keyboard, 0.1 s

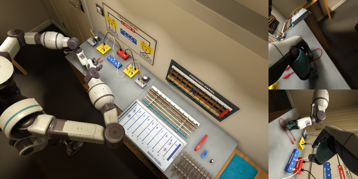R -291 1219 811, 44 66 60, -71 -15 68, 14, tips 22 34 153, 23 82 155, 8 55 92. L -455 1425 908, 0 100 0, -68 0 73, 7, tips 24 -39 133, 26 -78 135, 9 -55 93. Base. Camera 1421, -1 90 43, 100 1 0

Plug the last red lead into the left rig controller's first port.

R> x1 L> f4
